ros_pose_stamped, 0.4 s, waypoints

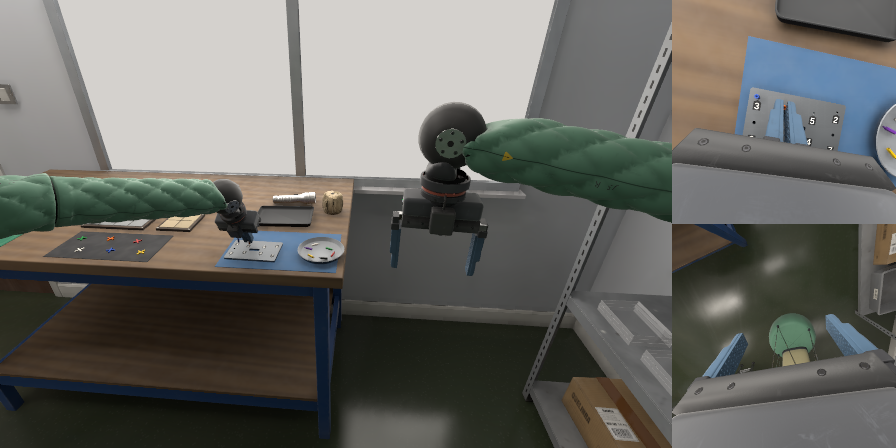R 639 -48 230, 0 0 -100, 0 -100 0, 110. L 969 446 31, 50 3 -87, 5 -100 0, 4. Camera 153 20 552, 87 17 -47, 19 -98 0
right_pose: {position: {x: 0.6386, y: -0.0484, z: 0.2303}, orientation: {x: 1.000, y: 0.000, z: -0.001, w: 0.001}}
right_gripper: {position: 0.1100}
left_pose: {position: {x: 0.9689, y: 0.4456, z: 0.0309}, orientation: {x: -0.966, y: -0.026, z: -0.258, w: 0.007}}
left_gripper: {position: 0.0042}

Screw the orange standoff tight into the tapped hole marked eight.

right_pose: {position: {x: 0.6394, y: -0.0486, z: 0.2300}, orientation: {x: 1.000, y: 0.001, z: -0.001, w: 0.001}}
left_pose: {position: {x: 0.9696, y: 0.4487, z: 0.0308}, orientation: {x: -0.937, y: 0.235, z: -0.250, w: -0.063}}
left_gripper: {position: 0.0002}
